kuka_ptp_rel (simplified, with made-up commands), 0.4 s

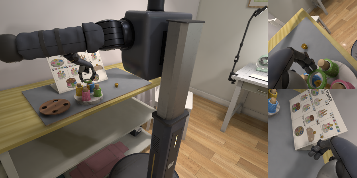R joints 63 60 -57 113 89 -67 -12, 494 -197 248, 0 0 -100, 52 86 0, 54, tips 15 12 125, 24 81 125, 7 82 126, -10 40 66, -22 40 59. L joints 72 72 -89 124 103 -52 -49, 364 196 151, 0 1 -100, 2 100 1, 41, tips 15 -17 124, 24 -73 125, 6 -73 125, -10 -42 57, -22 -41 52. Torso joints 765. Base. Camera -491 569 550, 67 -59 -45, -64 -77 4

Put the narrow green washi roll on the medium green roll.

R: PTP_REL {A1 0.20, A2 0.02, A3 0.07, A4 0.19, A5 0.05, A6 -0.19, A7 0.23}
R: GRIP(54.4)
L: PTP_REL {A1 -0.78, A2 -7.35, A3 -1.18, A4 1.02, A5 -3.44, A6 -0.56, A7 0.86}
L: GRIP(26.0)
SET_torso({t1 -1.5})
